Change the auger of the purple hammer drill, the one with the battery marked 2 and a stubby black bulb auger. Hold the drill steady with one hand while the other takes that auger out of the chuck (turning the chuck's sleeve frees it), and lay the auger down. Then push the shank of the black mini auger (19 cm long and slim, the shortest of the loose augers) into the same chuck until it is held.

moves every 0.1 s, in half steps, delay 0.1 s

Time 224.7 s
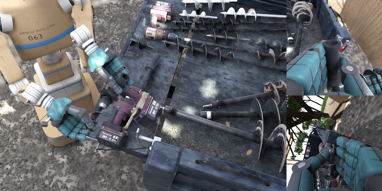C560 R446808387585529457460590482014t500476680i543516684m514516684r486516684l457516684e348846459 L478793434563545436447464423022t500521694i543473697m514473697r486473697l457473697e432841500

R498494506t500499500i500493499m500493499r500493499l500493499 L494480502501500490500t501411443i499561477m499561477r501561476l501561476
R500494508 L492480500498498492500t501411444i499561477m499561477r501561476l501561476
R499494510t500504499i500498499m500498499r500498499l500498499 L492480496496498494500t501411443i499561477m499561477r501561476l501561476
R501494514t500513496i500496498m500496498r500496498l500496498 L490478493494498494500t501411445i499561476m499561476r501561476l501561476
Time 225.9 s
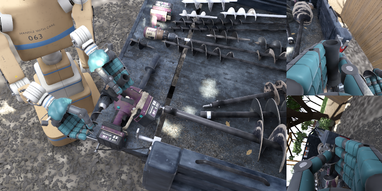C560 R446809388584530455458589481007t500480680i543513684m514513684r486513684l457513684e349847460 L478793433563545437448464423022t500521694i543473697m514473697r486473697l457473697e431841500

R501492512 L490476495490496495500t501411443i499561476m499561476r501561476l501561476
R500490508 L492478498494498494500t501412445i499561476m499561477r501561476l501561476
R500490504 L494480502498500494500t501411443i499561477m499561477r501561476l501561476
R498490502 L496482504500500492500t501411445i499561477m499561477r501561477l501561476
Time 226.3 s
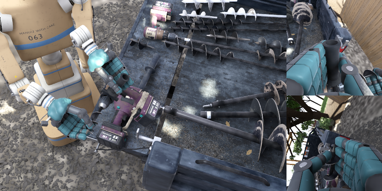C560 R446808388585530456459589481007t500480680i543513684m514513684r486513684l457513684e349847460 L478793434563545436447465423022t500521694i543473697m514473697r486473697l457473697e432841500

R496490500 L496482506503500490500t501411443i499561477m499561477r501561477l501561476
R496490498 L494482508503502490500t501411445i499561477m499561477r501561477l501561476
R494490498 L496484508505504490500t501410443i499561477m499561477r501561477l501561476
R494492498 L498484508507504488500t501411445i499561477m499561477r501561477l501561476
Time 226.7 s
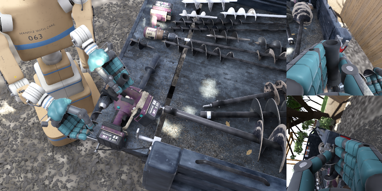C560 R446808387585530457460590481007t500480680i543513684m514513684r486513684l457513684e348846459 L478793434563545436447465423022t500521694i543473697m514474697r486474697l457474697e432841500

Lt501410443i499561477m499561477r501561477l501561476
Lt501411445i499561477m499561477r501561477l501561476
Lt501410443i499561477m499561477r501561476l501561476
Lt501411445i499561477m499561477r501561476l501561476
Lt501410443i499561477m499561477r501561476l501561476
R492496498 L496484508t501411445i499561477m499561477r501561477l501561476
R492498496 Lt501410443i499561477m499561477r501561477l501561476
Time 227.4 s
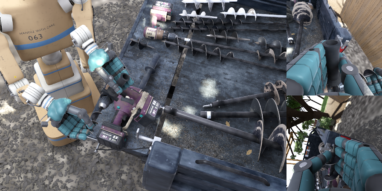C560 R446808387585529457460590481007t500480680i543513684m514513684r486513684l457513684e348846458 L478793434563545436447465423022t500521694i543474697m514474697r486474697l457474697e432841500

R490500495 Lt501411445i499561477m499561477r501561476l501561476
R490500495 Lt501410443i499561477m499561477r501561476l501561476
Lt501411445i499561477m499561477r501561477l501561476
Lt501410443i499561477m499561477r501561477l501561476
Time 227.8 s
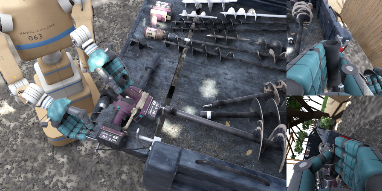C560 R445808387585529457460590482007t500480680i543512684m514512684r486512684l457512684e347847459 L478793434563545436447465423022t500521694i543474697m514474697r486474697l457474697e432841500

L497480510t501411445i499561477m499561477r501561477l501561476
Lt501410443i499561477m499561477r501561476l501561476
R494496498t500510496i500495498m500495498r500495498l500495498 L498480508505502488500t501411445i499561476m499561476r501561476l501561476
R494496502t500501500i500499500m500499500r500499500l500499500 L496480506503500490500t501410443i499561476m499561476r501561476l501561476
R496496504t500499500i500501500m500501500r500501500l500501500 L496480504501500490500t501411445i499561476m499561476r501561476l501561476
Rt500499500i500502500m500502500r500502500l500502500 L496478504501502490500t501410443i499561476m499561476r501561476l501561476
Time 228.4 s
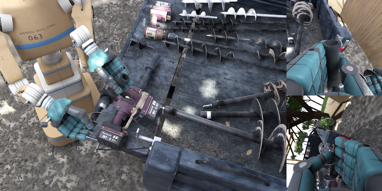C560 R445808387585529456460590482009t500478680i543513684m514513684r486513684l457513684e348847459 L478793434563545437448464422022t500521694i543474697m514474697r486474697l457474697e431841500

R496496504t500498500i500502500m500503500r500502500l500503500 Lt501411445i499561476m499561476r501561476l501561476
Rt500498500i500503500m500503500r500503500l500503500 Lt501410443i499561476m499561476r501561476l501561476
Rt500492500i500510500m500508499r500508499l500508499 Lt501411445i499561476m499561476r501561476l501561476
Rt500487500i500513500m500517499r500517499l500517499 Lt501410443i499561476m499561476r501561476l501561476
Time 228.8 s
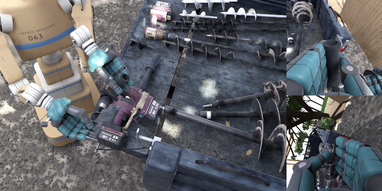C560 R445808388585529457460590482012t500477680i543515684m514515684r486515684l457515684e348847459 L478793434563545436447465423022t500521694i543474697m514474697r486474697l457474697e432841500

Rt500483500i500514500m500520500r500516499l500516499 L494478504t501411445i499561476m499561476r501561476l501561476
Rt500480500i500516500m500520500r500521499l500522499 Lt501410443i499561476m499561476r501561476l501561476
Rt500479500i500518500m500518500r500519500l500519500 Lt501411445i499561476m499561476r501561476l501561476
Ri500515500m500515500r500515500l500515500 Lt501410443i499561476m499561476r501561476l501561476
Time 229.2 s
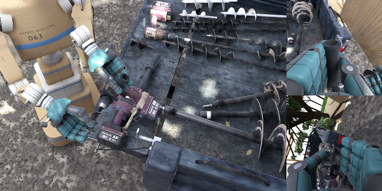C560 R445808387585529457460590482045t500462681i543533683m514533683r486533683l457533683e348847459 L478793434563545436447465423022t500521694i543474697m514474697r486474697l457474697e432841500

Rt500491499 Lt501411445i499561476m499561476r501561476l501561476
Rt500497499 Lt501410443i499561476m499561476r501561476l501561476
Rt500499500 Lt501411445i499561476m499561476r501561476l501561476
Lt501410443i499561476m499561476r501561476l501561476
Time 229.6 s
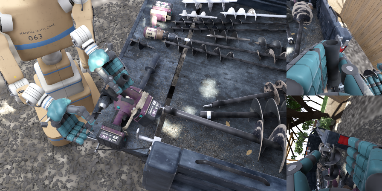C560 R445808387585529457460590482073t500448680i543548683m514548683r486548683l457548683e348847459 L478793434563545436447465423022t500521694i543474697m514474697r486474697l457474697e432841500

Lt501411445i499561476m499561476r501561476l501561476
Lt501410443i499561476m499561476r501561476l501561476
R492494506 Lt501411445i499561476m499561476r501561476l501561476
R483492511 Lt501410443i499561476m499561476r501561476l501561476
R467488516 Lt501411445i499561476m499561476r501561476l501561476
R449480523 Lt501410443i499561476m499561476r501561476l501561476
R447480523 Lt501411445i499561476m499561476r501561476l501561476
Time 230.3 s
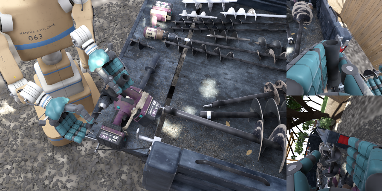C560 R441807390585529457460590482074t500448681i543548683m514548683r486548683l457548683e344849459 L478793434563545436447465423022t500521694i543474697m514474697r486474697l457474697e432841500

R469488512 Lt501410443i499561476m499561476r501561476l501561476
R492496504500500500500 Lt501411445i499561476m499561476r501561476l501561476
R500498502 Lt501410443i499561476m499561476r501561476l501561476
Lt501411445i499561476m499561476r501561476l501561476
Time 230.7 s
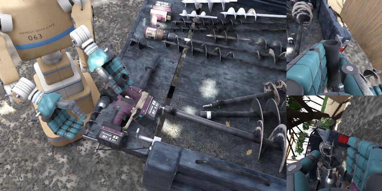C560 R435805392585529456460590482074t500448681i543548683m514548683r486548683l457548683e341849458 L478793434563545436447465423022t500521694i543474697m514474697r486474697l457474697e432841500

Lt501410443i499561476m499561476r501561476l501561476
Lt501411445i499561476m499561476r501561476l501561476
R494494504 Lt501410443i499561476m499561476r501561476l501561476
Lt501411445i499561476m499561476r501561476l501561476
